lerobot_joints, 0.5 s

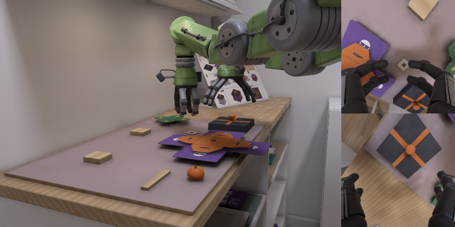R joints 30 -22 79 58 116 152 41, 417 -396 944, 0 0 -100, 70 71 0, 126, tips 18 -89 137, 18 89 137, -18 89 137, -18 -89 137. L joints -42 27 41 36 131 133 -63, 493 -168 934, -1 1 -100, 57 -82 -1, 38, tips 19 27 130, 18 -27 130, -18 -27 131, -18 27 130. Torso joints 737. Base. Camera 106 732 1124, 43 -88 -18, -90 -44 -2
{"right_j1.pos": 30.5, "right_j2.pos": -22.4, "right_j3.pos": 78.5, "right_j4.pos": 58.4, "right_j5.pos": 116.5, "right_j6.pos": 152.2, "right_j7.pos": 40.6, "right_grip.pos": 100, "right_thumb_x.pos": 18.3, "right_thumb_y.pos": -89.0, "right_thumb_z.pos": 136.9, "right_index_x.pos": 18.4, "right_index_y.pos": 88.7, "right_index_z.pos": 137.3, "right_middle_x.pos": -18.4, "right_middle_y.pos": 88.9, "right_middle_z.pos": 136.9, "right_ring_x.pos": -18.4, "right_ring_y.pos": -88.8, "right_ring_z.pos": 137.0, "left_j1.pos": -41.5, "left_j2.pos": 27.3, "left_j3.pos": 41.0, "left_j4.pos": 36.3, "left_j5.pos": 131.1, "left_j6.pos": 132.8, "left_j7.pos": -62.7, "left_grip.pos": 30, "left_thumb_x.pos": 18.8, "left_thumb_y.pos": 26.7, "left_thumb_z.pos": 130.2, "left_index_x.pos": 18.4, "left_index_y.pos": -27.1, "left_index_z.pos": 130.2, "left_middle_x.pos": -18.4, "left_middle_y.pos": -26.8, "left_middle_z.pos": 130.6, "left_ring_x.pos": -18.4, "left_ring_y.pos": 27.0, "left_ring_z.pos": 130.4, "t1.pos": 736.7, "forward.pos": 0.0, "left.pos": 0.0, "turn_left.pos": 0.0}

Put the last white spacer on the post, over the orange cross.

{"right_j1.pos": 30.5, "right_j2.pos": -22.5, "right_j3.pos": 78.6, "right_j4.pos": 58.4, "right_j5.pos": 116.4, "right_j6.pos": 152.2, "right_j7.pos": 40.6, "right_grip.pos": 100, "right_thumb_x.pos": 18.3, "right_thumb_y.pos": -88.8, "right_thumb_z.pos": 136.8, "right_index_x.pos": 18.4, "right_index_y.pos": 88.5, "right_index_z.pos": 137.6, "right_middle_x.pos": -18.4, "right_middle_y.pos": 88.8, "right_middle_z.pos": 137.1, "right_ring_x.pos": -18.4, "right_ring_y.pos": -88.0, "right_ring_z.pos": 137.5, "left_j1.pos": -43.7, "left_j2.pos": 31.3, "left_j3.pos": 36.9, "left_j4.pos": 35.3, "left_j5.pos": 132.9, "left_j6.pos": 130.3, "left_j7.pos": -58.9, "left_grip.pos": 30, "left_thumb_x.pos": 18.8, "left_thumb_y.pos": 26.6, "left_thumb_z.pos": 130.2, "left_index_x.pos": 18.4, "left_index_y.pos": -27.0, "left_index_z.pos": 130.3, "left_middle_x.pos": -18.4, "left_middle_y.pos": -27.0, "left_middle_z.pos": 130.7, "left_ring_x.pos": -18.4, "left_ring_y.pos": 27.0, "left_ring_z.pos": 130.0, "t1.pos": 736.6, "forward.pos": 0.1, "left.pos": 0.0, "turn_left.pos": 0.0}
